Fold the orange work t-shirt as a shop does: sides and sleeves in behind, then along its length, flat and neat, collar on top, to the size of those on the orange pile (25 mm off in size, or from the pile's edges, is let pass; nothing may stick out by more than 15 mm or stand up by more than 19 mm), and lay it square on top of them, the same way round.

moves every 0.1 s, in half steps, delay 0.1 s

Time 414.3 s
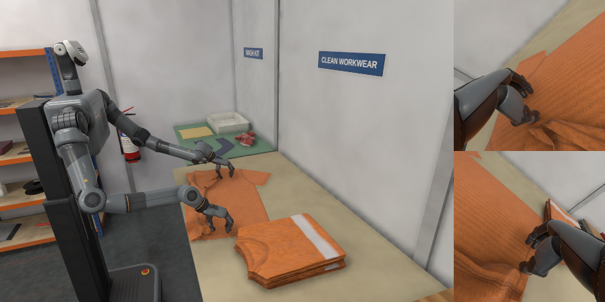C521 R480687497504600500599496513040t517518623i526575625m506575625r485575621e371625465 L487687622513599502402513488040t517482623i526425624m506425624r485425621e370620622

R504472500 L507474501
R505470502 L505474502
R505470502 L507474501
R504472500 L509476501
R506472500 L509476501
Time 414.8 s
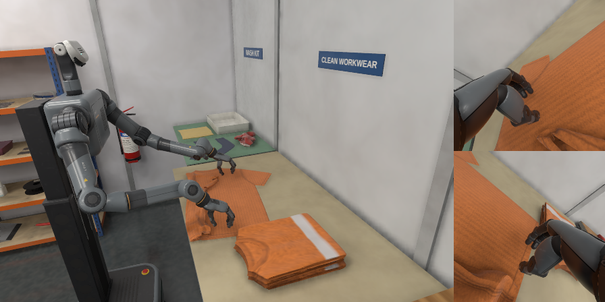C521 R482679497505600501599495513040t517518623i526575625m506575625r485575621e372624463 L489680622513599502402514488040t517482623i526425624m506425624r485425621e371619624

R506474500 L507476501
R503484501 L504484500
hold
hold
R500500500
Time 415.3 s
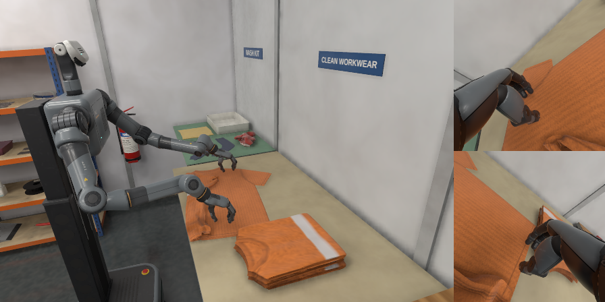C521 R483675497505600501599495513040t517518623i526575625m506575625r485575621e373623462 L491676622513599502402514488040t517482623i526425624m506425624r485425621e372618624

hold
L498500501
R496500500 L496500500 B502500500
R493500499 L493500499 B503500500
R493500499 L493500499 B504500500
R490500497 L491500499 B505500500
R488500496 L488500498 B506500500
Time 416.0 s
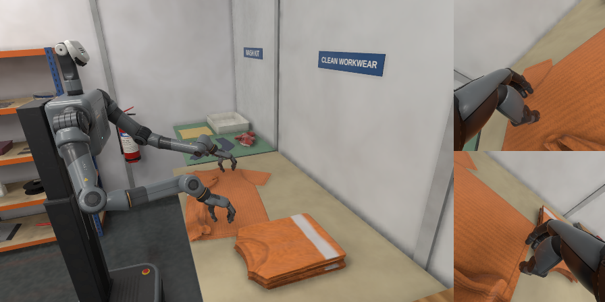C521 R483675497505600501599495513040t517518623i526575625m506575625r485575621e373623462 L490676622513599502402514488040t517482623i526425624m506425624r485425621e372619625

R488500496 L486500497 B507500500
R485498495 L483498496 B508500500
R481500495 L483500494 B509500500
R481500495 L481502495 B510500500
R479500496 L479500496 B511500499
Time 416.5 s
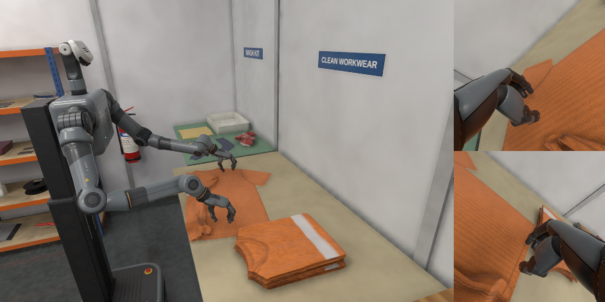C521 R483675497505600501599495513040t517518623i526575625m506575625r485575621e373623461 L490676622513599502402514487040t517482623i526425624m506425624r485425621e371622627

R477500496 L477500496 B511500499
R474500495 L476500494 B512500500
R474500493 L474500493 B513500500
R474502493 L472500494 B514500500
R472502494 L472500494 B515500500
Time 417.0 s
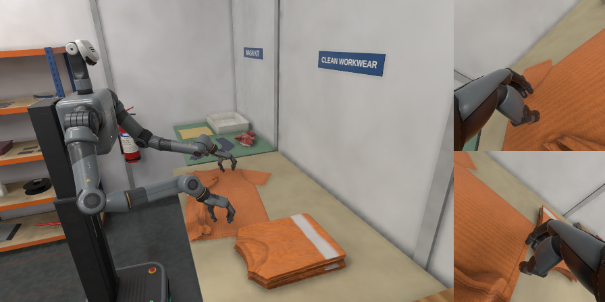C521 R482675497505600501599495513040t517518623i526575625m506575625r485575621e373623460 L490676622514599502402514488040t517482623i526425624m506425624r485425621e371625629

R471500492 L472500494 B515500500
R469500493 L469500493 B515500499
R467500494 L467500492 B516500499
R467500494e472492485 L467500492e469508508 B517500500
R469500493 L469502493e469506508 B517500500
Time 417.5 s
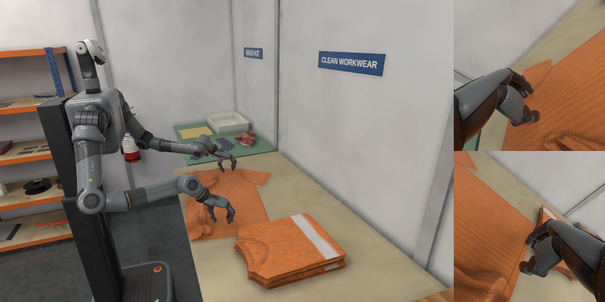C521 R482674497505600501599495513040t517518623i526575625m506575625r485575621e373622459 L490676622514599502402514488040t517482623i526425624m506425624r485425621e371629633

R468502491 L469502493e469508504 B517500500
R467500492 L467500494e468508502 B517500500
R465500493 L465500493e467508503 B517500500
R467500492 L465500493e468506502 B517500499
R467500492 L467500494 B517500499
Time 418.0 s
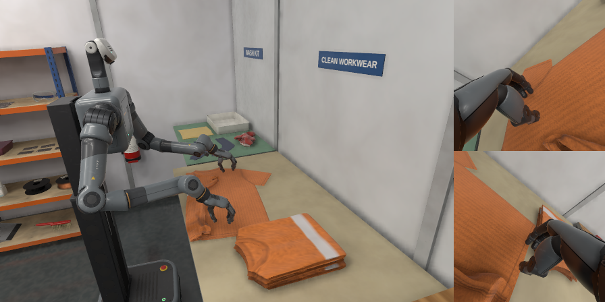C521 R482675497505600501599495513040t517518623i526575625m506575625r485575621e374621459 L490676622514599502402514488040t517482623i526425624m506425624r485425621e372630635

R467500494 L469500493 B516500500
R467502494 L467500494 B516500500
R467500494 L467500494 B516500500
R469500493 L469500493 B516500500
R471500492 L469500493 B516500500
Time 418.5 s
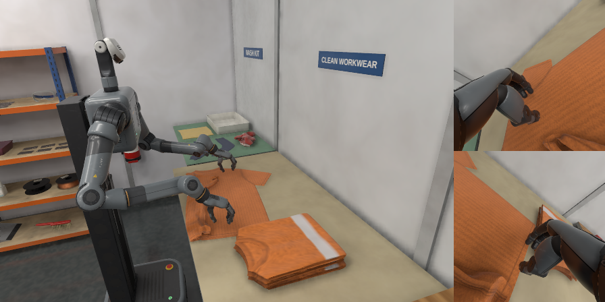C521 R482675496505600501599495513040t517518623i526575625m506575625r485575621e373618459 L490676622514599502402514488040t517482623i526425624m506425624r485425621e372632637

R471502492 L471500492 B515500500
R472500494 L474500493 B514500499
R472500494 L472500494 B514500499
R474500493 L472498494499498498500 B513500500
R476500494 L476500494 B512500500
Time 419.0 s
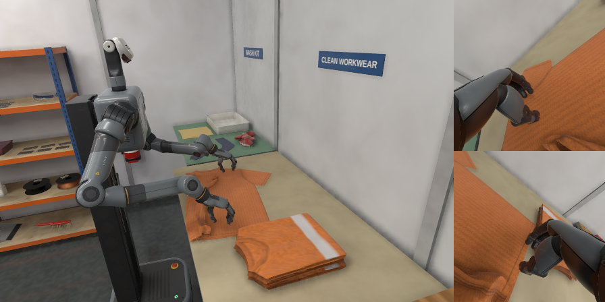C521 R482675496505600501599495512040t517518623i526575625m506575625r485575621e373615460 L490676621514599502402514488040t517482623i526425624m506425624r485425621e372632638

R479500496 L479500496 B511500500
R479500496 L479500496 B511500500
R481500495 L480500497 B510500500
R481500497 L484500498 B509500500
R484500498 L486500497 B508500500
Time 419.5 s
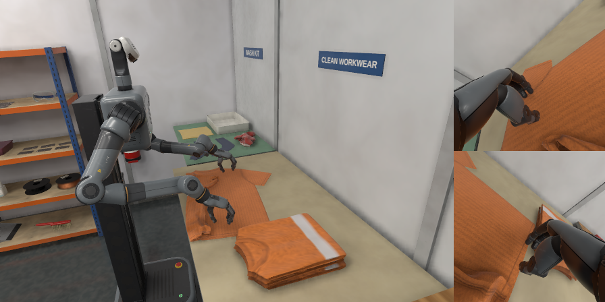C521 R482675496505600501599495512040t517518623i526575625m506575625r485575621e373613461 L490676621514599502402514487040t517482623i526425624m506425624r485425621e372632639

R486500497 L486500497 B507500500
R490500496 L488500496 B505500500
R490500497 L490500497 B504500500
R493500499 L493498499 B504500500
R496500500 L496500500
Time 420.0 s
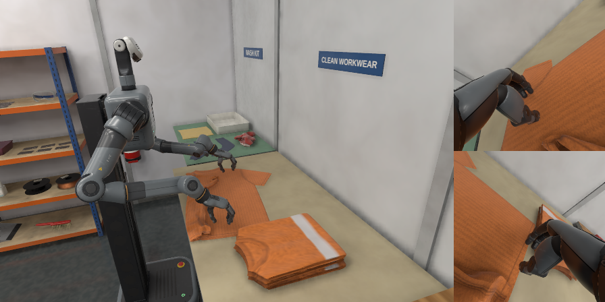C521 R482675496505600501599495512040t517518623i526575625m506575625r485575621e373611462 L490676621514599502402514487040t517482623i526425624m506425624r485425621e372632639

B501500500
hold
hold
L488496496499504503500
L477494492500508506500
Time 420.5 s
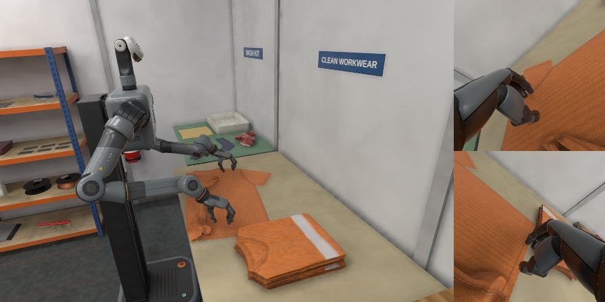C521 R482675496505600501599495512040t517518623i526575625m506575625r485575621e374611462 L490676621514599502402514487040t517482623i526425624m506425624r485425621e373632639

L470494490501510508500
L466494490499512509500
L461492488500514511500
L458492487501514513500
L456492487499514513500
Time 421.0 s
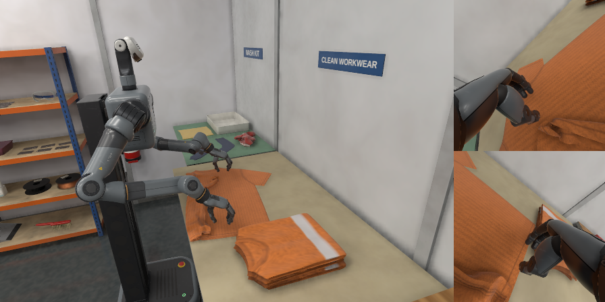C521 R482675496505600501599495512040t517518623i526575625m506575625r485575621e374611462 L482674618507600501400507498040t517482623i526425624m506425624r485425621e368630644

L454494486499516513500
L451494485499516513500
L448494484499516513500
L448496484500518515500
L449498486500518515500
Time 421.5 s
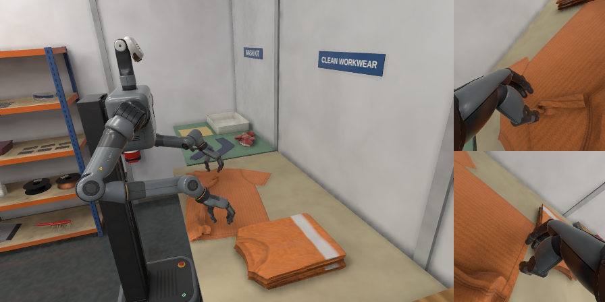C521 R482675496505600501599495512040t517518623i526575625m506575625r485575621e374611462 L468673615495600501401495512040t517482623i526425624m506425624r485425621e363626650

L449502486500518515500
L448506484500516515500
L451512485499516513500
L456518487499516513500
L463526489499516513500
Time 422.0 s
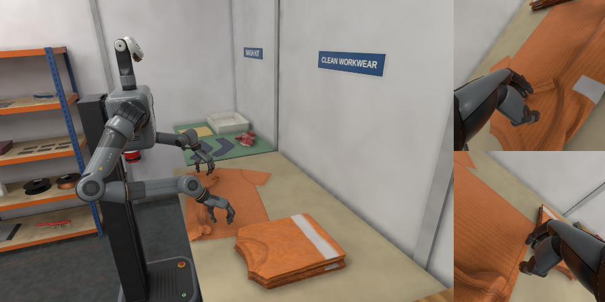C521 R482675496505600501599495512040t517518623i526575625m506575625r485575621e374611462 L454674610482598503406482528040t517482623i526425624m506425624r485425621e359621655

L470532490499514513500
L483536494500512511500
L491538495499512509500
L499534496499512509500
L503528497500508506500
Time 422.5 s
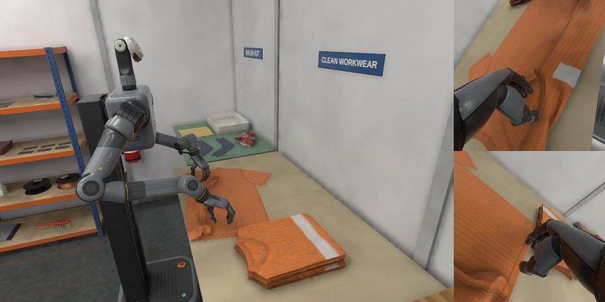C521 R482675496505600501599495512040t517518623i526575625m506575625r485575621e374611462 L447683608472596505413472540040t517482623i526425624m506425624r485425621e361621657

L509516494500504504500
L514504492
L516500491
L516500491
L517500493
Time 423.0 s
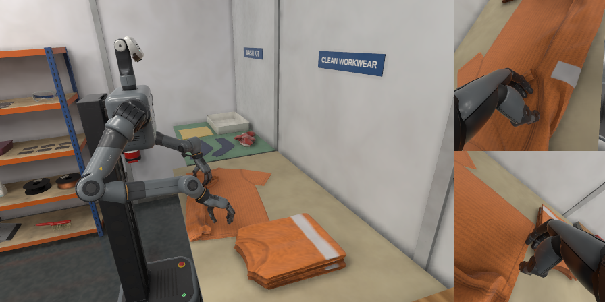C521 R482675496505600501599495512040t517518623i526575625m506575625r485575621e374611462 L449686607468595506416469544040t517482623i526425624m506425624r485425621e366623656

L517498493
L514500492
L514500492
L516500491
L516500491
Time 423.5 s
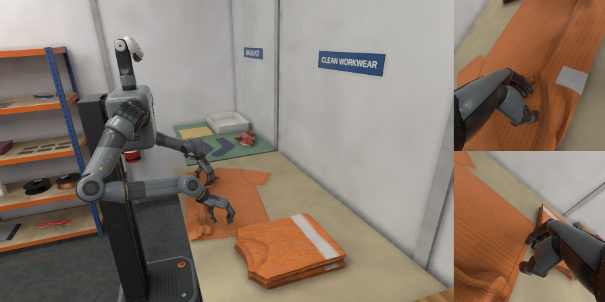C521 R482675496505600501599495512040t517518623i526575625m506575625r485575621e374611462 L453686605468595506416469544040t517482623i526425624m506425624r485425621e370625655

L516500491
L517500493
L514500492
L514500492
L516500491
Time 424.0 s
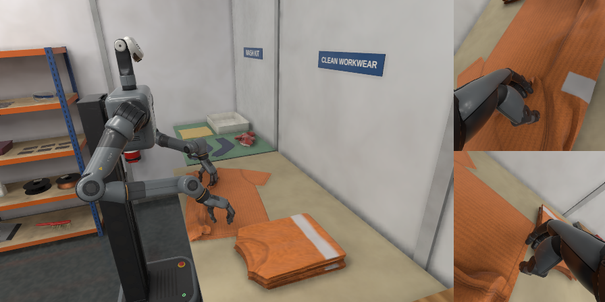C521 R482675496505600501599495512040t517518623i526575625m506575625r485575621e374611462 L458686602468595506416469544040t517482623i526425624m506425624r485425621e375627653

L516502491
L517500493
L515500494
L514500492
L516500491
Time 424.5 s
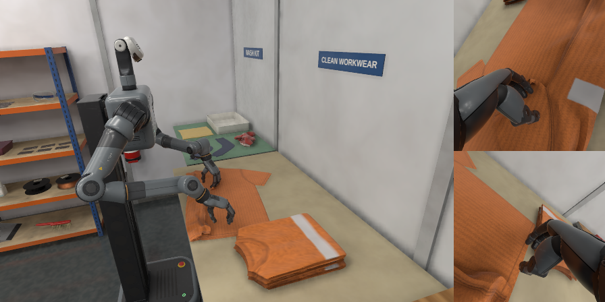C521 R482675496505600501599495512040t517518623i526575625m506575625r485575621e374611462 L462687600468595506416469544040t517482623i526425624m506425624r485425621e380628651

L516500491
L516500491
L516500491
L514498492
L511490496
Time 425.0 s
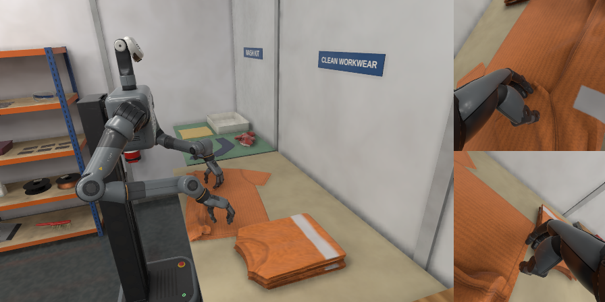C521 R482675496505600501599495512040t517518623i526575625m506575625r485575621e374611462 L466687598468595506415469544040t517482623i526425624m506425624r485425621e383629649

L511478496
L512464493
L514456492
L519452493
L522452491
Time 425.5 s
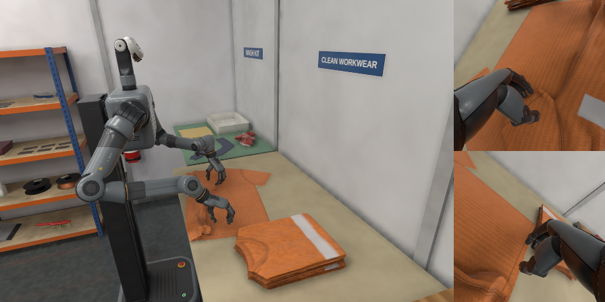C521 R482675496505600501599495512040t517518623i526575625m506575625r485575621e374611462 L470680596469595506415469544040t517482623i526425624m506425624r485425621e387629649

L514470492
hold
hold
hold
hold
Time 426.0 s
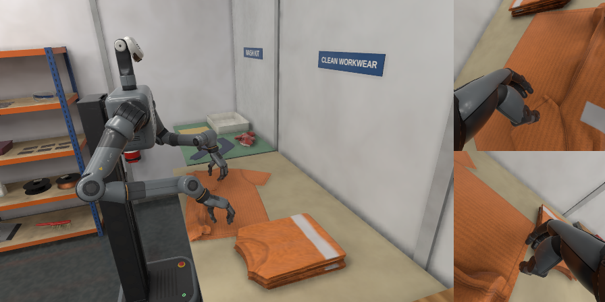C521 R482675496505600501599495512040t517518623i526575625m506575625r485575621e374611462 L473673595468595506415469543040t517482623i526425624m506425624r485425621e391629648

L500500500
R500498500 L500498500
Re499506496 Le504508505
Re500512494 Le506518504
Re499518492 Le506524504
Re500520489 Le508528503
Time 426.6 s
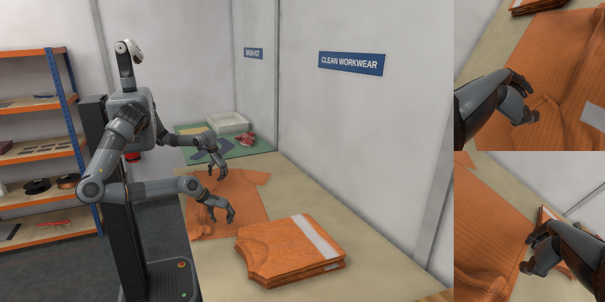C521 R482674496505600501599495512040t517518623i526575625m506575625r485575621e373612462 L472673595468595506415469543040t517482623i526425624m506425624r485425621e392630649

Re499522487 Le510532503
Re499524487 Le510536503
R500498500e501526487 Le512538502
Re501528487 Le513538501
Re502526488 Le513536501
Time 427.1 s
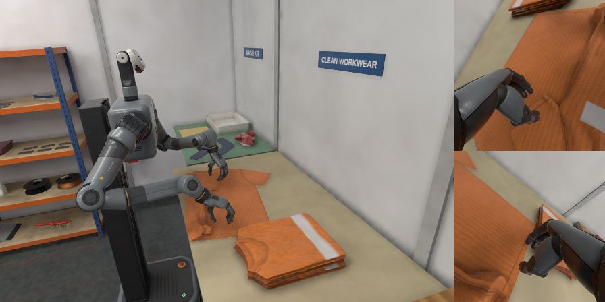C521 R482674496505600501599495512040t517518623i526575625m506575625r485575621e373619459 L473673595469595506415469543040t517482623i526425624m506425624r485425621e394639650

Re502524488 Le513534499
R499500498e503524490 Le513532499
Re501520491 L500500500e511528500
R500500500e501516493 Le509522501
R498502501e501512497 L500502500
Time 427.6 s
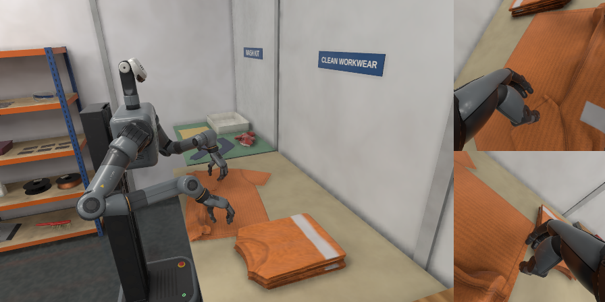C521 R482674496505600501599495512040t517518623i526575625m506575625r485575621e374626455 L473673595469595506415469543040t517482623i526425624m506425624r485425621e397649650

L500502500
R500500500
hold
hold
R511500506 L515500509501498497500
R523496510 L531498518500494496500
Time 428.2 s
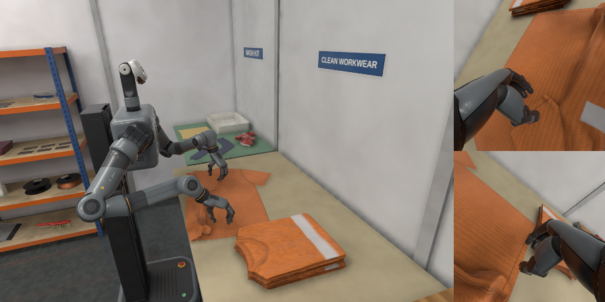C521 R482675496505600501599495512040t517518623i526575625m506575625r485575621e374627455 L473673595468595506415469543040t517482623i526425624m506425624r485425621e398650650

R531494513500498500500 L541496522500490496500
R535494516 L544496523502488495500
R537494517499498503500 L549496526502486495500
R540494519 L552496529501486493500
R544494519500498500500 L558496531501484493500
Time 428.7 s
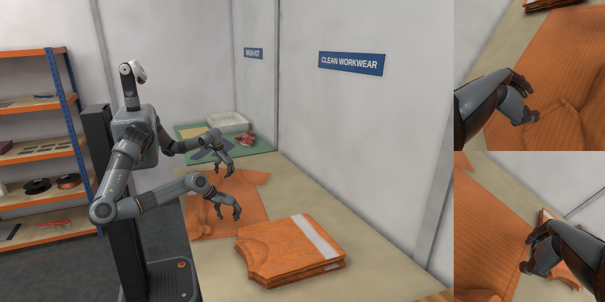C521 R491673500504600501599496514040t517518623i526575625m506575625r485575621e388632454 L485672601473596504410473534040t517482623i526425624m506425624r485425621e404648650

R547492520 L560498532501484493500
R549492519500498500500 L565498532501484491500
R551494520500496500500 L567500531501482491500
R552494522501496502500 L569500533503482490500
R552494522 L570500534503482490500
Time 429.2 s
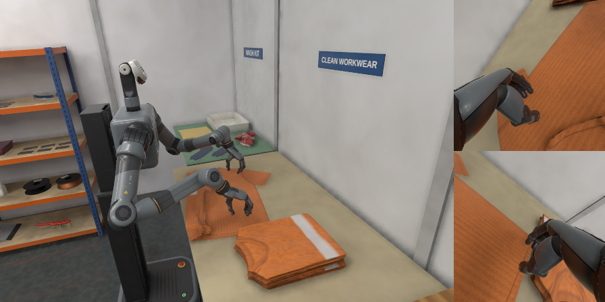C521 R505672506503600501599497516040t517518623i526575625m506575625r485575621e405636455 L503671610479598501404479519040t517482623i526425624m506425624r485425621e412646649

R554494521500498500500 L570502534503482490500
R555496523500498500500 L571504532503482490500
R556496521498498501500 L571506532501482491500
R555496519498498501500 L571508532501480491500
R553496520500496500500 L570510530503480490500
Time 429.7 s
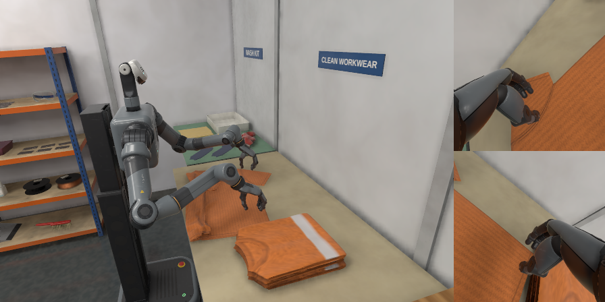C521 R518671511502600500598498518040t517518623i526575625m506575625r485575621e419638459 L521672618485599500401485503040t517482623i526425624m506425624r485425621e421642646

R553498520 L568512529503482490500
R551498518500498500500 L565514528503484490500
R548498517 L562516525503484490500
R545500516500498500500 L559518524503484490500
R544502513500498500500 L554520521501486491500
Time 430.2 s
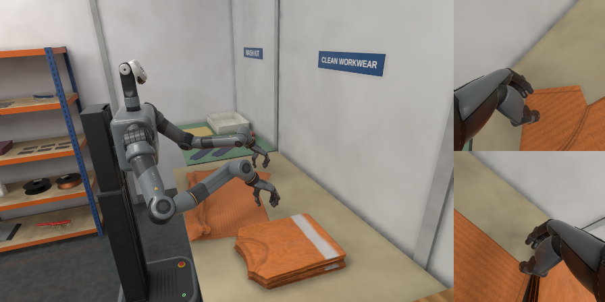C521 R533670516501600500598499520040t517518623i526575625m506575625r485575621e433638465 L539676626493600500401493486040t517482623i526425624m506425624r485425621e431637641

R541502511500498500500 L546524518501488493500
R537500511 L538528515501488493500
R532500511500498500500 L528532510501488493500
R527502508 L520532507502490495500
R515500505 L510520503
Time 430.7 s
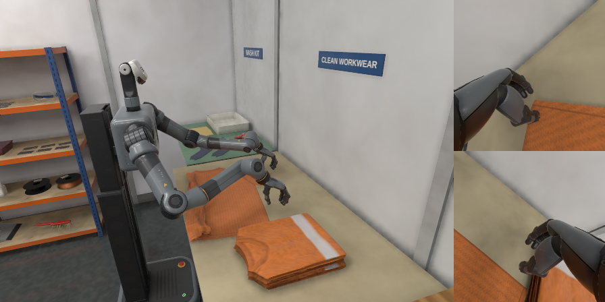C521 R544671519500600500598500522040t517518623i526575625m506575625r485575621e444636471 L552683631499600500404499473040t517482623i526425624m506425624r485425621e440631634

hold
L497500499499500498500
hold
hold
hold
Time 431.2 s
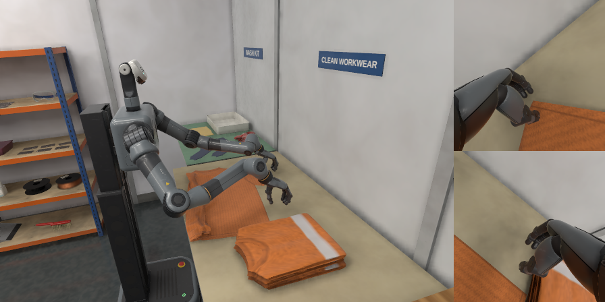C521 R546671519500600500598500522040t517518623i526575625m506575625r485575621e444636472 L553685631500600500404500472040t517482623i526425624m506425624r485425621e439631634

L500504500
L498508501
L496514500501500497500
L494516502
L494514502
